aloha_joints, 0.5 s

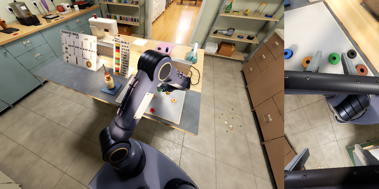R joints -32 -30 -3 104 -21 115 22, 180 -280 349, 0 0 -100, 0 100 0, 110. L joints -24 50 -15 88 -63 64 -56, 561 240 72, 22 67 -71, 95 -31 -1, 46. Torso joints 505. Camera 34 42 653, 51 36 -78, 57 -82 0
[-0.424, 0.867, -0.258, 1.544, -1.091, 1.123, -0.986, 0.42, -0.567, -0.524, -0.052, 1.808, -0.364, 2.013, 0.392, 1.00, 0.505]

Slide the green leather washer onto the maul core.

[-0.433, 0.892, -0.253, 1.522, -1.094, 1.122, -0.977, 0.42, -0.567, -0.524, -0.052, 1.808, -0.364, 2.013, 0.392, 1.00, 0.505]
